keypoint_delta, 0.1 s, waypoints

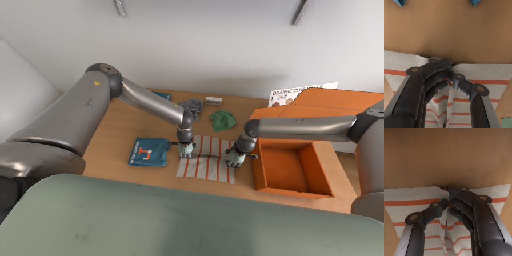R 225 724 238, 0 100 0, -15 0 -99, 2, tips 0 -8 142, 23 9 145, 0 12 146, -23 8 145. L -33 724 288, 0 100 0, 15 0 99, 0, tips 0 5 142, 23 -6 145, 0 -8 146, -23 -6 145. Base. Head 7 57. Camera 1564, 0 84 54, 100 0 0

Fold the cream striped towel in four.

R501504502498499493500499502t500502499i500500500m500498500r500500500 L501504503500500500498499491t500507503i500496502m500498501r500496501 B500501500 E500500
